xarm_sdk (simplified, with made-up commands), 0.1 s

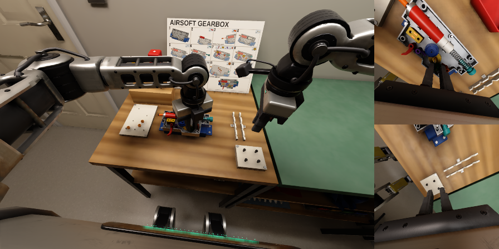R 360 -160 151, 0 0 -100, 96 -27 0, 18. L 401 23 63, 0 0 -100, 49 -87 0, 15. Base. Head 6 52. Camera 115 8 439, 61 6 -79, 11 -99 0
right.set_servo_cartesian([359.7, -160.1, 151.5, 179.9, 0.1, 74.6])
right.set_gripper_position(135)
left.set_servo_cartesian([401.2, 22.6, 63.3, -179.7, -0.1, 29.4])
left.set_gripper_position(119)
base.move(0.0, 0.0, 0.0)
head.move(6.0, 52.0)

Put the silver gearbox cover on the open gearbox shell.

left.set_servo_cartesian([400.8, 26.6, 85.3, -179.7, -0.1, 30.9])
left.set_gripper_position(165)
